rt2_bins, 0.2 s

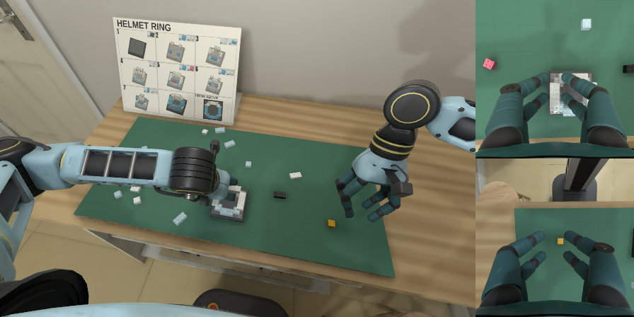R 353 -203 931, -37 1 -93, 1 100 1, 27, tips 19 -22 131, 19 21 131, -19 22 131, -19 -22 131. L 384 110 857, 38 -3 -93, -2 -100 3, 17, tips 19 17 131, 19 -16 131, -19 -18 131, -19 18 131. Base. Head 10 53. Camera 126 13 1354, 59 10 -80, 17 -98 0

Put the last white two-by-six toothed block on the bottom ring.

0 128 128 128 128 128 128 194 128 128 128 128 128 128 128 128 128 128 128 128 128 128 128 128 128 128 193 128 128 128 128 128 128 128 128 128 128 128 128 128 128 128 128 128
